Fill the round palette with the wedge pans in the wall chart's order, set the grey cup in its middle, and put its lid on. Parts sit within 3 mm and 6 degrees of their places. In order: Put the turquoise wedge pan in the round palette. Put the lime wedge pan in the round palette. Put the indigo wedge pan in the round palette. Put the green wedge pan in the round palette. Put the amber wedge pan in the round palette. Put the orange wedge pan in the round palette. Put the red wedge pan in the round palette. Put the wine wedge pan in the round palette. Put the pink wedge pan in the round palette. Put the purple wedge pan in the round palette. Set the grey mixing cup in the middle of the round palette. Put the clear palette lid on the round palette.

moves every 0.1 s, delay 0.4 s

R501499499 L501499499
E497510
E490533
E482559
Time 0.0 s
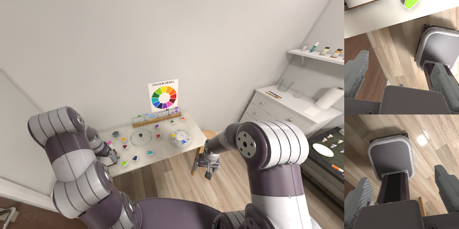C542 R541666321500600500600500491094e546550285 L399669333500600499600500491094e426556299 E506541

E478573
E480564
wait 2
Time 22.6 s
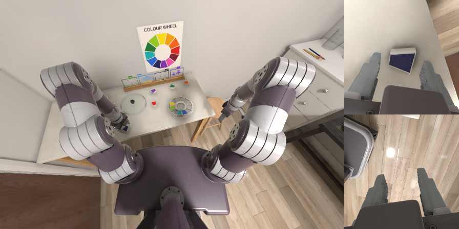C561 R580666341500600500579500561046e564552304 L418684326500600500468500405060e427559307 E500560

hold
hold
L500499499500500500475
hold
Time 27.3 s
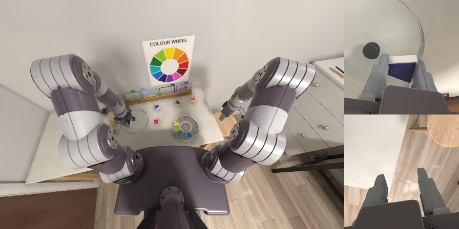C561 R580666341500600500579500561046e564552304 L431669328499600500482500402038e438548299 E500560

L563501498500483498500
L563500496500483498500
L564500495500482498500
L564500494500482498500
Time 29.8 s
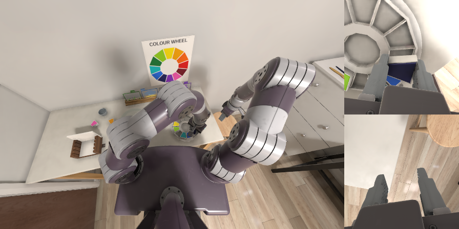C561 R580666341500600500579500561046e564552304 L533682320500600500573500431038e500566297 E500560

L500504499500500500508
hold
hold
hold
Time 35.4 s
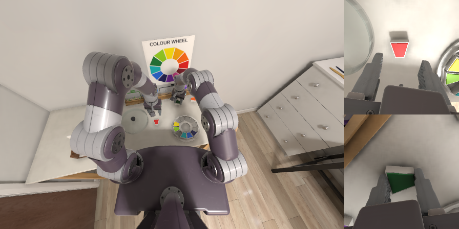C561 R507684383500600500594500465038e524584332 L468665343500600500600500494060e460550304 E500560

R501492444499472499500 L435511496501523501500
R501497438499469499500 L435510496500523502500
R501499436499468500500 L435511496500523502500
R502499436499467500500 L434511496500523502500
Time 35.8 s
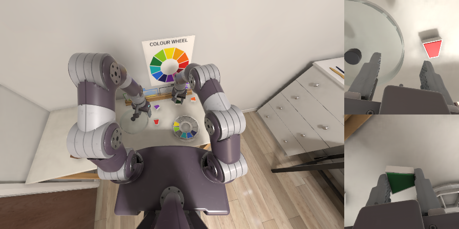C561 R507675374500600501598501480038e524573326 L449669342501600500596499471060e451550306 E500560

R502499436499467500500 L434511496500523502500
R502500437499468500500 L436511496500522502500
R502502444499472499500 L444511496500519502500
R502504455499477499500 L455511497500516501500
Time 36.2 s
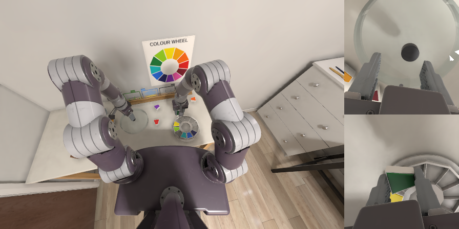C561 R508674349500600501597500525038e524561314 L422674341501600500580499441060e436554308 E500560

R501504469499484500500 L469508498500511501500
R501502481499490501500 L481505499500507502500
R502501490 L492502499
L498500499501501501500
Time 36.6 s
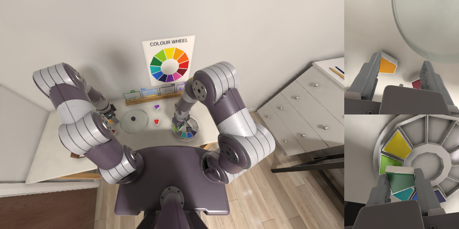C561 R509675325501600501578499563038e524554302 L397679339501600500559499420060e420561309 E500560

hold
hold
hold
hold
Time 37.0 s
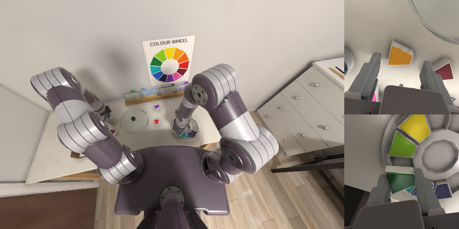C561 R510676318500600500569500572038e523553299 L390681339500600500552500415060e414565309 E500560

hold
L502498500
hold
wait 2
R501503500500499500500 L501502499500501500500
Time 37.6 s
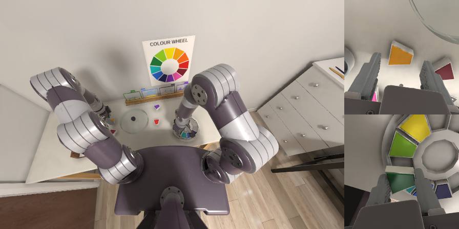C561 R509676319500600500569500572038e523553299 L390681339500600500552500414060e414565309 E500560

R500506501 L502506500500503500500
R500509501 L502509500
R501510500 L502510500500502500500
R501510499 L501511499
R501509499 L501510499
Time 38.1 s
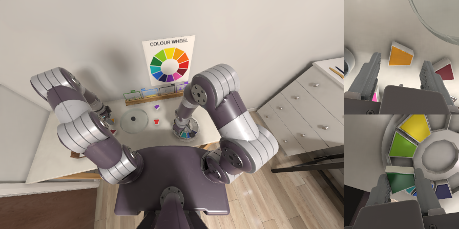C561 R509676319500600500569500573038e523554299 L390681339500600500551500414060e414565309 E500560

R501507499 L501508499
R501506499 L501506500
hold
hold
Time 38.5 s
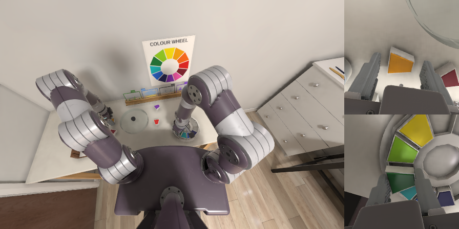C561 R509681319500600500569500573038e521557302 L390686339500600500549500413060e413569311 E500560

L501499499
R502501498500500500510 L501499499500500500475
R502501498500500500508
R501500499
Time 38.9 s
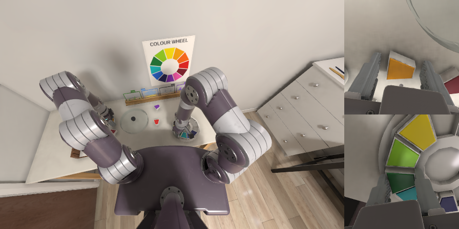C561 R509683319500600500569500573038e520559303 L390689340500600500549500413060e412571312 E500560

L501499499500500501494
hold
L501499499500500500500
hold
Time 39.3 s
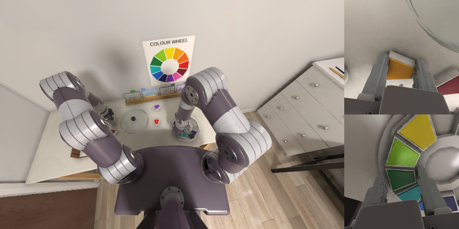C561 R509683319500600500569500573046e520559304 L390689340500600500549500413038e412571312 E500560

hold
R501495499 L501488499
R501490500 L502477500
R503486505500502500500 L507468503
